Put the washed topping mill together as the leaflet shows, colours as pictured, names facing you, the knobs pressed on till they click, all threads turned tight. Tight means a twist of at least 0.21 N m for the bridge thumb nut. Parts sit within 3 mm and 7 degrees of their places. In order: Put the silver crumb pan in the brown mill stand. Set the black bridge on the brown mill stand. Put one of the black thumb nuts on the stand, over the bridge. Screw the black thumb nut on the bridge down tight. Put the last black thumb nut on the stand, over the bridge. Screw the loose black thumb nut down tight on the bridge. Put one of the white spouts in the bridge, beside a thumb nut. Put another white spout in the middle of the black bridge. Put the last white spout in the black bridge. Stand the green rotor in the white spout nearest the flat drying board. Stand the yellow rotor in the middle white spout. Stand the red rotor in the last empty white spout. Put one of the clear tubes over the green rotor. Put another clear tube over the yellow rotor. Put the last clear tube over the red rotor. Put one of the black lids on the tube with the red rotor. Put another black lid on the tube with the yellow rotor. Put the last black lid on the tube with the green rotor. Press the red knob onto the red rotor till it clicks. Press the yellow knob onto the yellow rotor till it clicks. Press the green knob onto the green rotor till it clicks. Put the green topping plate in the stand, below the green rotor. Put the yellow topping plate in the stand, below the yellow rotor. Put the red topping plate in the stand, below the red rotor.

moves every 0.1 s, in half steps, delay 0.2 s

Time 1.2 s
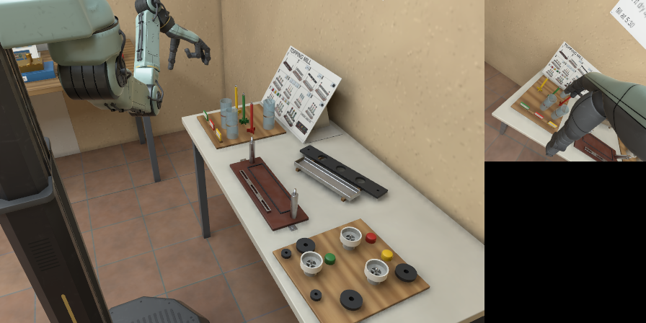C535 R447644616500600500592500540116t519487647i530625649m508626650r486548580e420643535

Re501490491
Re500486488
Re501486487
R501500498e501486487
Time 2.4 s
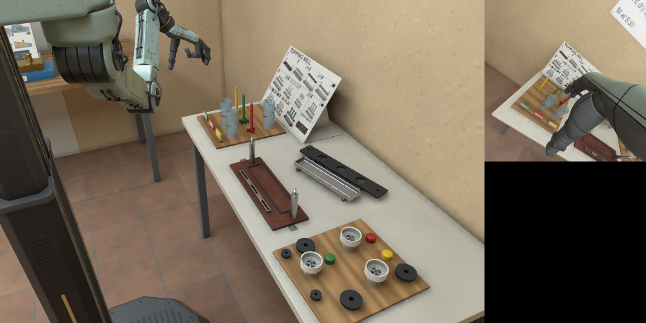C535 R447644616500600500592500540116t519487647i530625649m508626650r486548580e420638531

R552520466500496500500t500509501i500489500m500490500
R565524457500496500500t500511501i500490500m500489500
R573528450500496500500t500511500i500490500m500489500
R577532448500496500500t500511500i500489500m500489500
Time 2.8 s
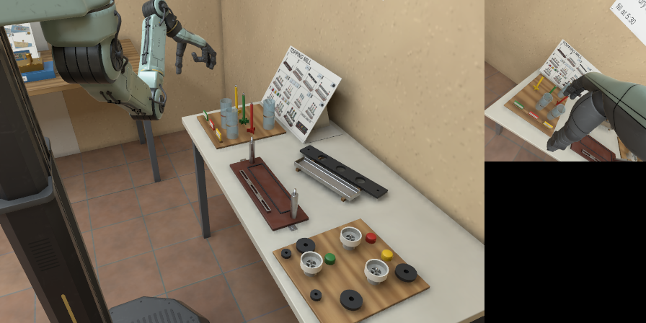C535 R455647610500600500591500542102t520495649i530614650m508617650r486548580e424643528

R581534445500496500500t500510500i500489500m500489500
R582532446500496500500t500510500i500496500m500489500
R582532446500496500500t500508500i500496500m500495500
R581532445500496500500t500502500m500496500
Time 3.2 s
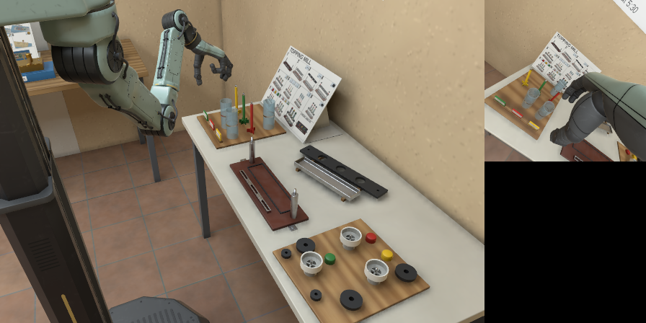C535 R470653600500600500590500545079t520506649i530602650m508605650r486548580e433651518

R579534444498496499500t500502500
R581534445498496499500t500502500m500497500
R581532445500496500500t500511499i500495500m500494499r500500497
R581532445501496498500t500501500i501499500m500499500r501500500
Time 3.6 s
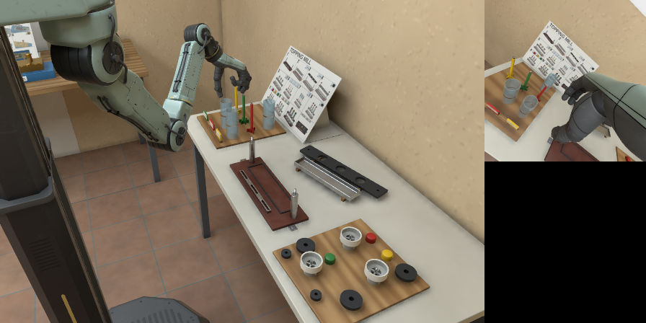C535 R490662587500600500588500548067t520513649i530598650m508598650r486548580e441658507

R581532445501496498500m500501500r500500501
R581532445500496500500i500502500
R581534445500496500500i500501500
R582532446501496498500
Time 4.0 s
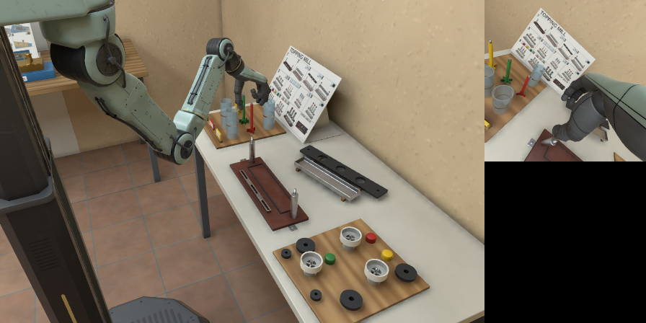C535 R506668576500600500586500551061t520517649i531597650m508596650r487548579e447662498

R581532445501496498500
R579532444500496500500
R581532445
R582532446501496498500
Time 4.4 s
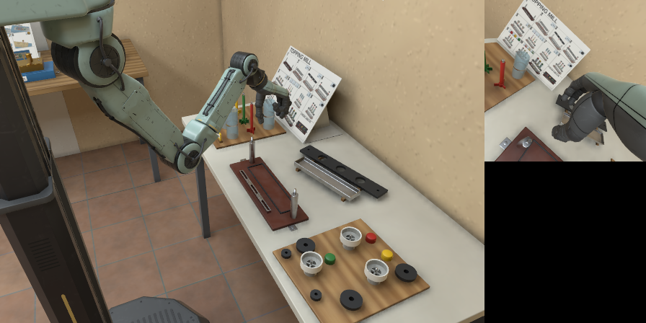C535 R526676563500600500584500554064t520515649i531597650m508597650r486548580e453664489

R581532445501496498500
R581532445499496497500
R580532447499496497500
R580534447501496498500
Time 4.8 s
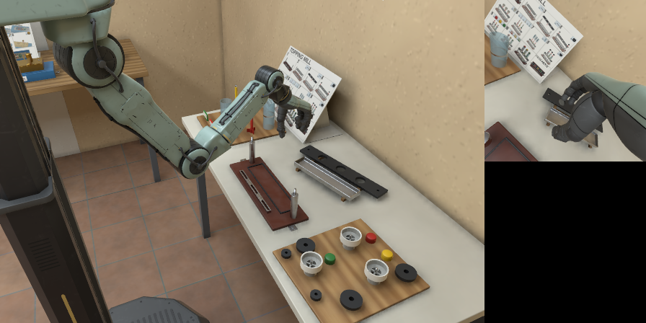C535 R544683551500600500582500557064t520515649i531597650m508597650r486548580e460663483

R580538447501496498500
R577542448500496500500
R569552453500496500500
R560560461
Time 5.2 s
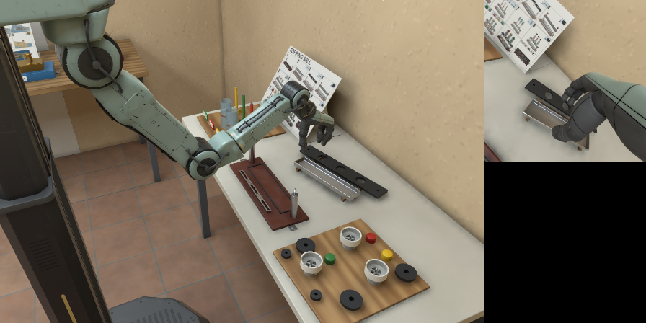C535 R562691539500600500580500560064t520515649i531597650m508597650r486548580e468661478

R538564474
R521560487
R507550495499498497500
R500536500
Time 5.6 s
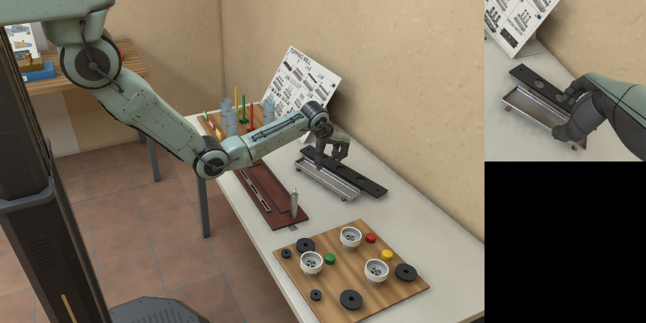C535 R573705532499600500579501561064t520515649i531597650m508597650r486548580e474658475

R497520501501500498500
hold
hold
hold
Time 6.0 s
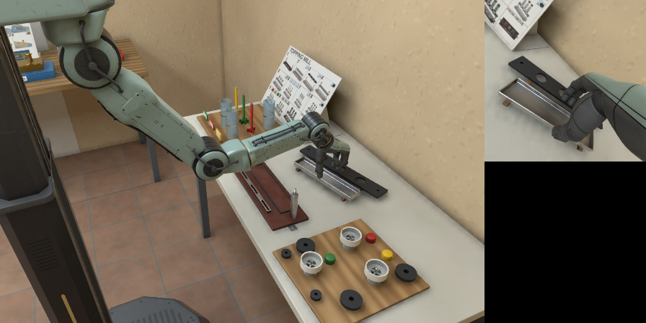C535 R574711531500600500579500562064t520515649i531597650m508597650r486548580e474658475

hold
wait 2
R497516505
R493532508t500502500i500498500m500498500
R494534506t500505500i500495500m500495500
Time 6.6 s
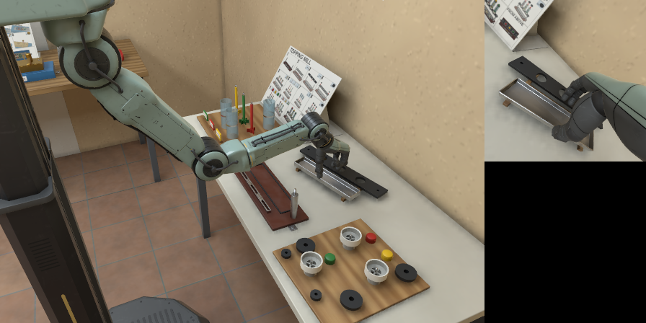C535 R574711531500600500579500561064t520515649i531597650m508597650r486548580e474658475

R499526502
R500516500t500505500i500495500m500495500
Rt500504500i500495500m500495500
Rt500499500i500495500
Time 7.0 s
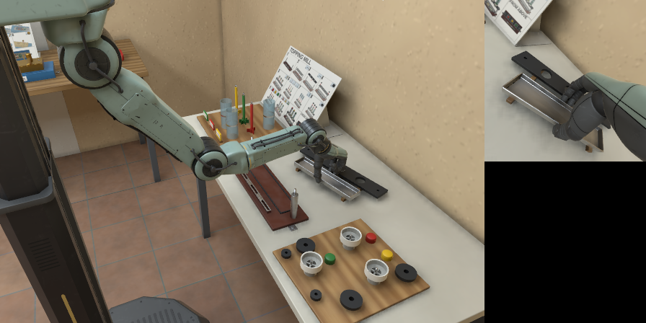C535 R573718532500600500579500562056t520519649i531593650m508593650r486548580e473659475

Rt500503500i500498500m500499500r500500499
Rt500511498i499496499m500497499r500500497
Rt501519497i499494499m500494498r500500496
R501496498t501519497i499493499m500493498
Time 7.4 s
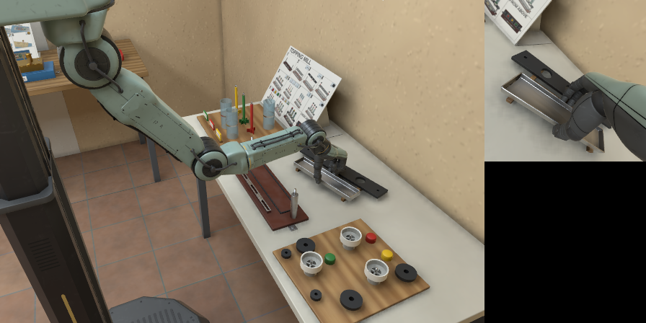C535 R573718533500600500579500562054t520518649i531590650m508591650r486548580e473659475

R501478498t501519497i499490499m500490498r500500496
R498460499
R483446497500502500500r500500497
R463442492500506500500r500501497
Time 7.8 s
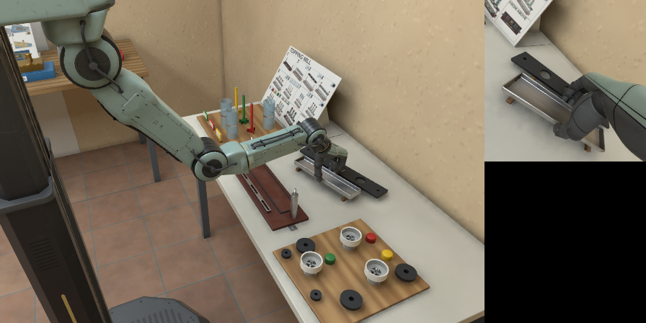C535 R573717532500600500579500562051t519521649i531591650m508591650r486548576e473659475

R438452487500510500500
R417466484499514502500t502519497r500501497
R404480481499514502500
R403488480499514502500r500501497
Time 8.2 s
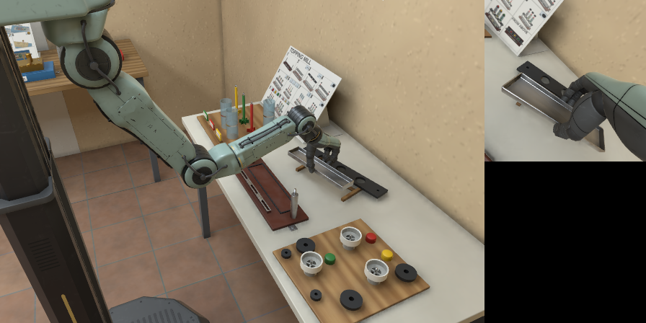C535 R565705530501600501581499558051t519521649i531590650m508590650r486549572e466663473

R401496479499516502500
R399498478499516502500
R403508480498514503500r500501499
R411522482500514504500
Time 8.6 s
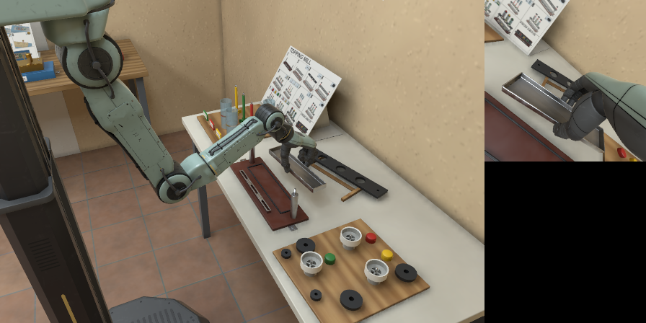C535 R542702525501600500588499547051t520520649i531590650m508590650r486550568e448672467

R435540488501510503500
R463552492499506502500
R486548496
R497538498
